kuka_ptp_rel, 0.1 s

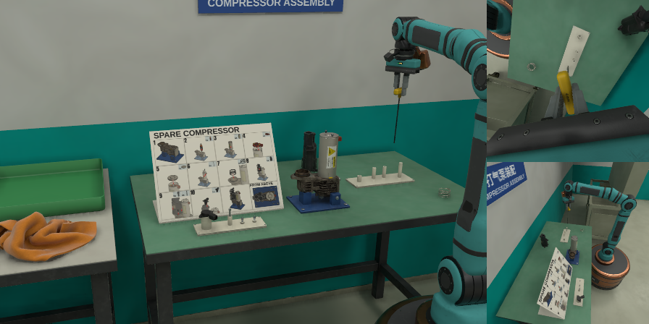R joints 17 -5 91 0 93 50, 579 -155 1091, 1 0 -100, 92 39 1, 17. Camera -814 1163 1444, 85 -42 -32, -44 -90 0

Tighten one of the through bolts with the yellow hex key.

PTP_REL {A1 -1.00, A2 -0.29, A3 -0.37, A4 0.32, A5 0.38, A6 -6.50}
GRIP(0.3)
